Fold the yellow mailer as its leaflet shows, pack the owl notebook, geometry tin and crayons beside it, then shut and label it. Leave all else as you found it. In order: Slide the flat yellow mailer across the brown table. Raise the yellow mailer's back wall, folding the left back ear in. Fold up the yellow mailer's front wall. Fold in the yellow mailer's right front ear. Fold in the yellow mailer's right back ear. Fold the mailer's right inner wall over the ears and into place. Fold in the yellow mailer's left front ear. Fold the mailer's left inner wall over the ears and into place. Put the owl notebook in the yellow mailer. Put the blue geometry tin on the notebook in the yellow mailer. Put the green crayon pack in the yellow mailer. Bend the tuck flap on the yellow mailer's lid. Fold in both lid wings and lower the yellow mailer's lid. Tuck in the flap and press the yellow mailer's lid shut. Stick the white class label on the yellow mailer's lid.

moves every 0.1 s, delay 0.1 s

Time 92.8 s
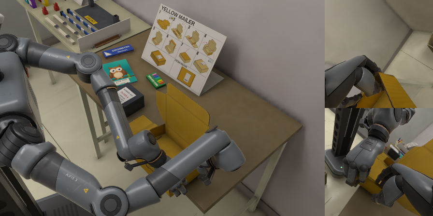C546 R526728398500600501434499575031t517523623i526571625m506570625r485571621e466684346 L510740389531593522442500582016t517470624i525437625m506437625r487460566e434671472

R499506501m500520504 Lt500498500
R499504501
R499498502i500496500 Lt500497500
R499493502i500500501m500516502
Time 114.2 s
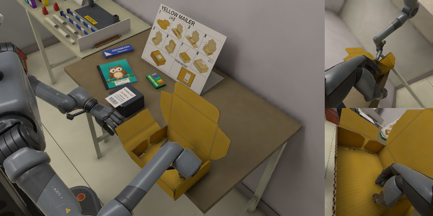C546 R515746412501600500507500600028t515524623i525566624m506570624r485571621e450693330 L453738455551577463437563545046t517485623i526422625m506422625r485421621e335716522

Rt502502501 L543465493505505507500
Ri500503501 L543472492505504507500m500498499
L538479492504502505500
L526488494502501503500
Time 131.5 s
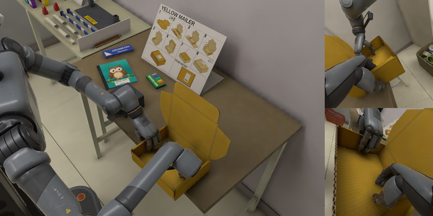C546 R515746412501600500506500600027t515524622i525566624m506570624r485571621e450693330 L484744437508599492428511569006t517465624i524443626m506441625r486440622e396714515

Lt504468484i498522489m500513493r501507497
Lt505470485
Lm500513494
hold
R499514499 Lt505473488i498520491m500512495
R498509499t502498501i501506501m500503501r500503500 L501503502501499502500t504475489i498519491m500511495r500506498
R498500498500500501500t502493501i501510501m500507500r499506500 L501503502502499502500t504476490i498518492
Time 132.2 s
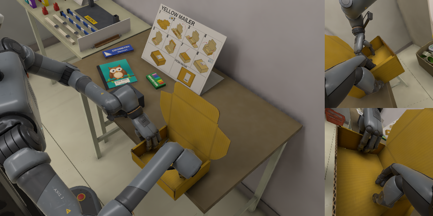C546 R515746412501600500506500600027t515524622i525567624m506570624r485571621e450693330 L483744437508599492428511569003t516463623i524444625m506442625r486440621e396714515

R497488498t502490501i501512501m500509500r499507500 Lt504477490m500510495r500505498
R497472498i501510500m500507500 Lt504477491i499517493
R495458496i500504500 Lt504478491i499516493m500509496
R493455496m500501500e499478488 L503503505500501500500r500503499
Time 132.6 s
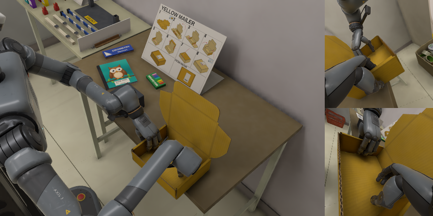C546 R514740411500600500506500600045t517516624i526578625m506578624r485578621e449690328 L484744438507600494428509569003t517464623i524444625m506443625r486441621e396714515

R490465499500498498500e498482490 L509503515500506500500
R487478505500496495500e496489492 L516503525500510501500
R482490512500493492500e493495492 L520503531500511501500t503478492m500508497
R479495517501491490500e493497493 L521503532500512500500
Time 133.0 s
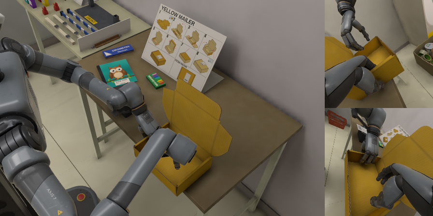C546 R509724412506600500502500600048t517515624i526579625m506579624r485579621e447682323 L488744444506600493435509576003t517464623i524444625m506443625r486442620e400708519

R477498522501491489500 L521502532500512500500
R479499526500492489500 L521502532501512500500
R484500530500494491500 L522502532500512500500
R488501534501495492500 L523502530500512500500
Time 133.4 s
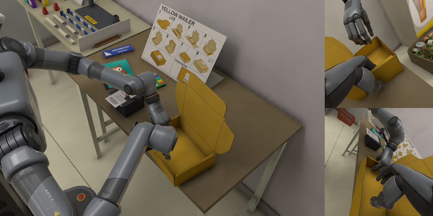C546 R500723422522597502489500599048t517515624i526579625m506579624r485579621e447684323 L497744457504600493451508587004t517464623i524444625m506443625r486442620e406701521

R492501537501497494500 L523502529500512500500
R495501538501498495500 L522502528500512500500
R496502538501498496500 L521501525500511500500
R495502538501497496500 L516501519500509500500
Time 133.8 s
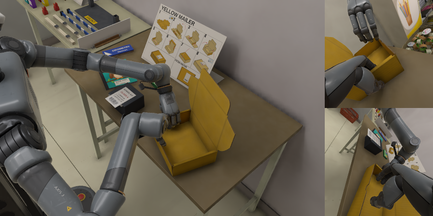C546 R497723438531595505485500599048t517515624i526579625m506579624r485579621e454691334 L507744470503600492467509594004t517464623i524444625m506443625r486442620e416693516

R495502539501496496500 L508501509
R494502539501496497500
R493503540501495497500
R493504539501494497500
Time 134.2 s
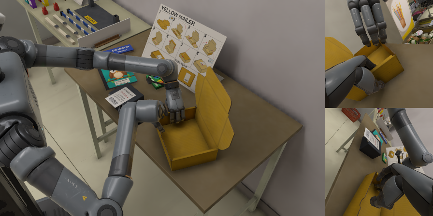C546 R495724455535593507479500598048t517515624i526579625m506579624r485579621e461696347 L510745473502600491473509596004t517464623i524444625m506443625r486442620e418691513

R494504535501494498500
R495503527501495499500
R498501513
hold
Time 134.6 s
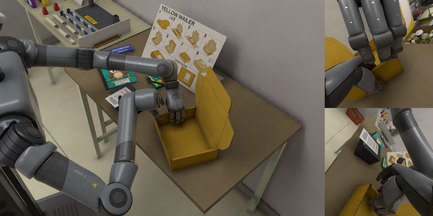C546 R492726469537592511471500596048t517515624i526579625m506579624r485579621e464698357 L510745473502600491473509596004t517464623i524444625m506443625r486442620e418691513

R500500499
hold
R502504501499498501500t500505500i500496500m500496500r500496500
R506514502498494505500i500495500m500495500
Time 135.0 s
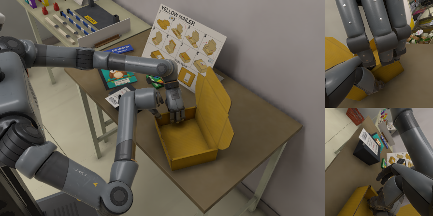C546 R492726469537592511471500596048t517515624i526579625m506579624r485579621e464697357 L510745473502600492473509596004t517464623i524444625m506443625r486442620e418691513

R508522502498492507500t500505500r500495500
R506525502499495505500t500504500i500495500m500495500r500496500
R503524501499498502500t500504500i500495500m500496500r500496500
R502523500t500504500m500496500r500496500
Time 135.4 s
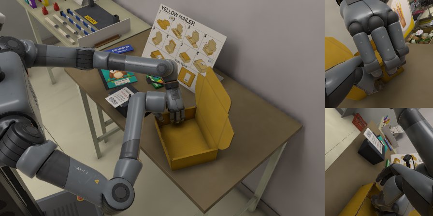C546 R495735470529595512463500593036t517520624i526573625m506573624r485573621e464698360 L510745473502600492473509596004t517464623i524444625m506444625r486442620e418691513

R501518500t500504500i500496500m500496500r500496500
R501509500t500504500i500496500m500496500r500496500
R500502500t500504500i500496500m500496500r500496500
Rt500504500i500495500m500496500r500496500
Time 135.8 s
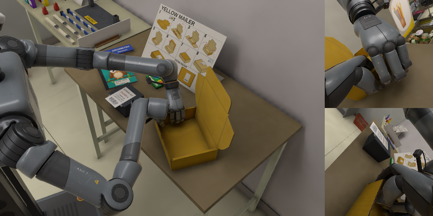C546 R495741470529595512463500593026t517525624i525568625m506568624r486568621e463700360 L510745473502600492473509596004t517464623i524444625m506444625r486442620e418691513

Rt500504500i500495500m500496500r500496500
Rt500504500i500495500m500496500r500496500
Rt500505500i500495500m500496500r500496500
Rt500505500i500495500m500496500r500496500
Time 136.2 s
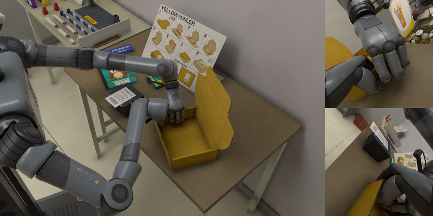C546 R495741470529595511463500593016t517530624i525562625m506563624r486563621e463700360 L510745473502600492473509596004t517464623i524444625m506444625r486442620e418691513

Rt500505500i500501500m500495500r500496500
Rt500505500i500501500m500495500r500496500
Rt500505500m500495500r500496500 Lt502478491
Rt500505500m500501500r500496500
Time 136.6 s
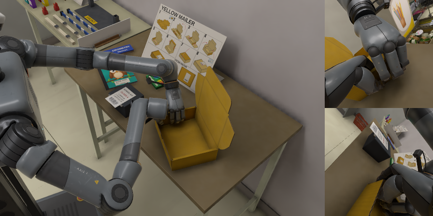C546 R495741470529595512463500593008t517536624i525562625m506559625r486558621e463700360 L510745473502600492473509596004t517464623i524444625m506444625r486442620e418691513

Rt500502500i500498500m500499500r500496500
Rt500505498i500496499m500497499r500499500
Rt501509496i499493498m500494498r500498499
R500501501t501513495i499492497m500494497r500497499 L500501500501500500500t501487496i499510497m500505498r500501500
R500501502 L500501499504500501500t500498500i500502500m500501500r500501500
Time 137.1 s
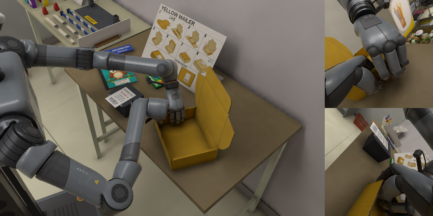C546 R495741470529595511463500593005t517537623i525560625m506558625r487557621e463700360 L510745473502600492473509596003t517464623i524444625m506443625r486442620e418691513

R500500502m500495498r500498499 L500501499507500502500t500501500i500499500m500499500r500499500
Rr500498499 L500501499507500502500t500501500m500498500r500498500
L501496500504500503500t500501499i500498499m500498499r500497500
L504482501499499505500t500502500i500497500m500497500r500497500
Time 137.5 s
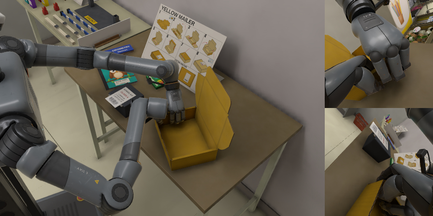C546 R495741471529595511463500593004t517537623i525559624m506558625r487556621e463700360 L510745473500600500473500596008t517467624i524443625m506442625r486441621e420689512

L507470503496498506500t500507500i501491500m500493500r499493500
L507466504497498504500t500511500i501487499m500488500r499490500
L506469505499500501500t500508500r499491500
L506474507501501496500i501495500m500494500r500495500
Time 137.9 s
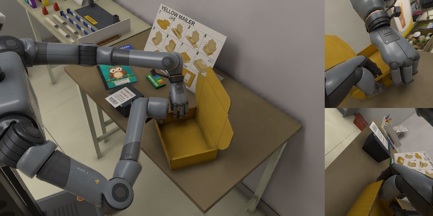C546 R495741471529595511463500593004t517537623i525559624m506558625r487556621e463700360 L512732474493600497471501596025t517474624i525432625m506432625r486432621e424682510

L504483509503502494500
L500492511503502495500t500501500
L499498509
L499501505
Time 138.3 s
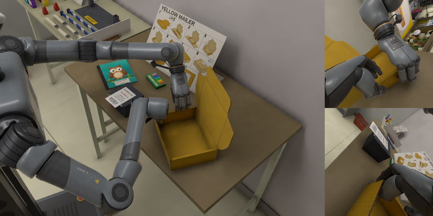C546 R495741471529595511463500593004t517537623i525559624m506558625r487556621e463700360 L514726479500600500473500596031t516477624i526429625m506429625r485429621e423681514

hold
hold
hold
hold
L499499499
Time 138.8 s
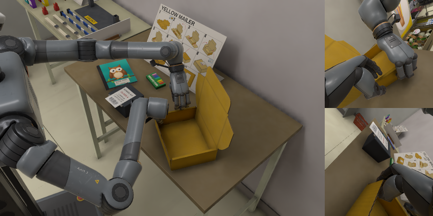C546 R495741471529595511463500593004t517537623i525559624m506558625r487556621e463700360 L514726480500600500473500596031t516477624i526430625m506429625r485429621e423681514

Ri500495498 L498498499
hold
hold
hold
L499504500
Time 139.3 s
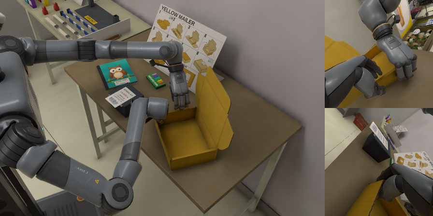C546 R495741471529595511463500593005t517537623i525560624m506558625r487556621e463700360 L513726479500600500473500596031t516477624i526430625m506429625r485429621e422681514

L499508501
L500510501
L500510500
L500510500
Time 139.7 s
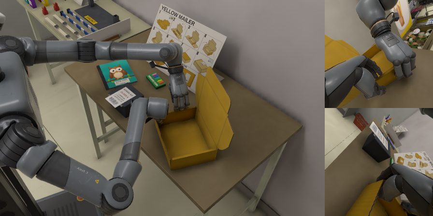C546 R495741471529595511463500593005t517537623i525560624m506558625r487556621e463700360 L513729480500600500473500596031t516477624i526430625m506429625r485429621e422682514

L499512501
hold
L499511502i500499500
Lm500497503
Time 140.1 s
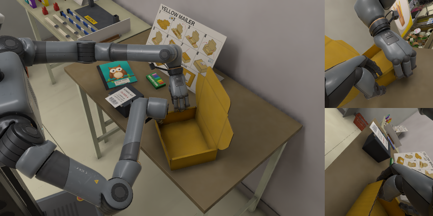C546 R495741471529595512463500593005t517538623i525560624m506558625r487556621e463700361 L513730479501600499473501596030t516477624i526430625m506431623r485429621e422683514

hold
Rt502510497i500496499m500496498 Li500498500m500496504
Rt501503499i500499500m500499500r500499500 L499512503m500495504
Rt500499500i500501500m500501500r500501500 L499513503
Rt500499500i500501500m500501500r500501500 L499514503m500494505
Rt500498500i500502500m500502500r500502500 L499515503i500501500m500493505
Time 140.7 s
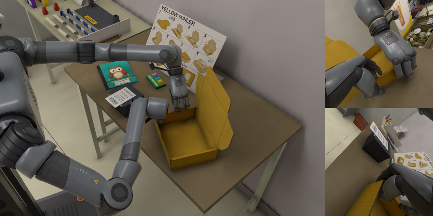C546 R495741471529595512463500593007t517536624i525561624m506559625r487557621e463700361 L513730479502600499473502596030t516477624i526429625m506432623r485429621e422683514

Rt500498500i500502500m500502500r500503500 L499516503m500492505
Rt500498500i500502500m500502500 L499517503m500491506
Lm500490506
R502502501i500499500 L499518504m500489506
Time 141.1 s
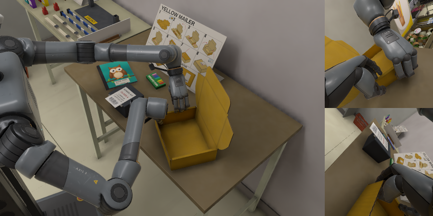C546 R494741470529595512463500593011t517534624i525563624m506561625r486560621e463700360 L513730479502600499473502596029t516477624i526429625m506433622r485429621e422684514

Ri500497500 Lm500488506
hold
Lm500487507
Lm500486507
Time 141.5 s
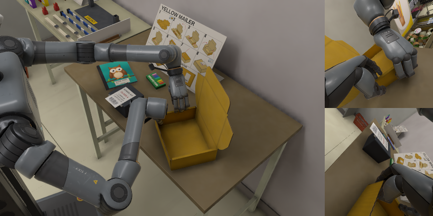C546 R494741471529595512463500593011t517533624i525561625m506562625r486560621e463700360 L513730479503600498473502596030t516477624i526429625m506432623r485429621e422684514

Ri500499499
Lm500485507
R504502501i500499499 Lm500485507
R505503502
R505503502 Lm500484506
